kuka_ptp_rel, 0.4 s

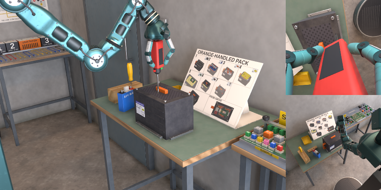R joints 11 38 106 -19 -107 -163, 548 -124 320, 0 0 -100, -77 64 0, 42, tips 0 -27 151, 31 18 152, -22 13 151. Torso joints 822. Base. Camera -76 -1143 630, 44 83 -35, 87 -49 -7

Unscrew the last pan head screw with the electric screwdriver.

PTP_REL {A1 -10.71, A2 -2.17, A3 5.32, A4 0.57, A5 -2.74, A6 -2.18}
GRIP(27.2)
